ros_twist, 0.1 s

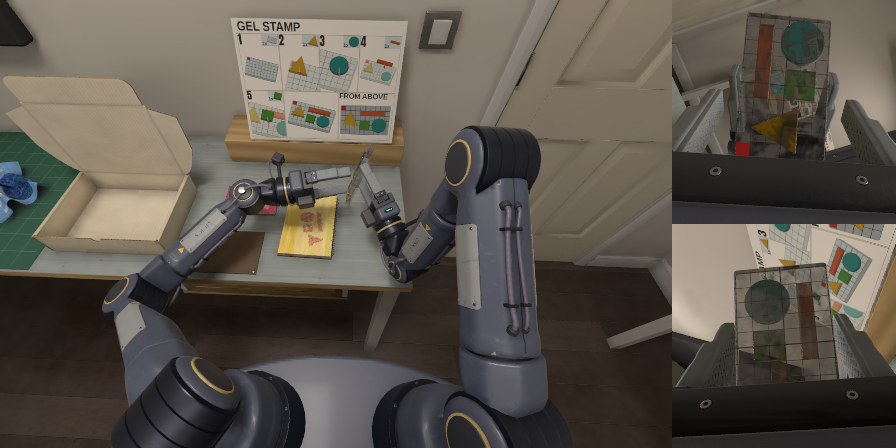R 549 -36 170, 82 46 35, 38 4 -93, 75. L 536 8 166, 22 -97 6, -37 -3 93, 94. Base. Camera 46 4 681, 58 3 -81, 5 -100 0

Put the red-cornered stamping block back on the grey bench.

right_twist: {linear: {x: 0.000, y: 0.000, z: 0.000}, angular: {x: 0.00, y: 0.00, z: 0.00}}
right_gripper: {position: 0.066}
left_twist: {linear: {x: -0.011, y: -0.038, z: -0.012}, angular: {x: 0.00, y: 0.00, z: 0.00}}
left_gripper: {position: 0.094}
cmd_vel: {linear: {x: 0.000, y: 0.000}, angular: {z: 0.00}}
